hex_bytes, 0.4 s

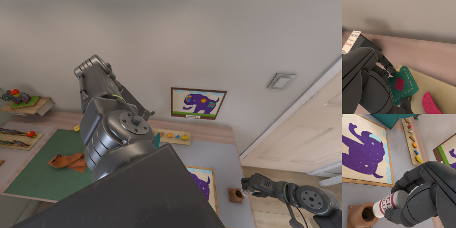R 321 590 101, 0 100 0, -75 0 66, 22, tips 13 21 105, 20 56 105, 5 56 106, -9 36 47, -18 35 42. L -211 678 480, 4 100 -3, 80 -5 -60, 26, tips 13 -13 91, 13 -66 91, 5 -38 53, -9 -36 47, -18 -35 43. Base. Head 59 49. Camera 746, 0 75 66, 100 0 0

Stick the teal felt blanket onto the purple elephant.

800800800800800800E8A7F08028017FA7F07FE8008008008008008008008008009F8BC17C16FA85F484DBB800800800800800800800800800800800800800800800800800800800800
